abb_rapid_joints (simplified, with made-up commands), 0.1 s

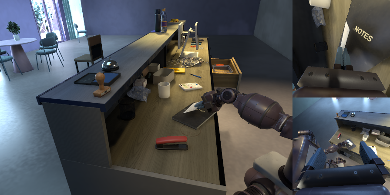R joints 65 56 -12 128 -65 65 7, 381 -85 681, 5 92 -39, 100 -7 -5, 94. L joints -20 -4 2 116 153 43 -61, 427 340 68, 75 41 -53, -47 -25 -85, 0. Torso joints 376. Camera -241 932 550, 82 -37 -44, -43 -90 -4
T_ROB_R: MoveAbsJ [65.4,56.3,-11.5,127.5,-64.8,65.2,6.7], v10, fine, tool0;
T_ROB_R: g_MoveTo 94.0;
T_ROB_L: MoveAbsJ [-19.6,-4.1,1.9,115.6,152.9,43.0,-61.2], v10, fine, tool0;
T_ROB_L: g_MoveTo 0.2;
Set_torso [376.0];

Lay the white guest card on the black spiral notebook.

T_ROB_L: MoveAbsJ [-19.7,-4.2,1.9,115.0,152.5,42.3,-60.8], v30, fine, tool0;
T_ROB_L: g_MoveTo 0.0;
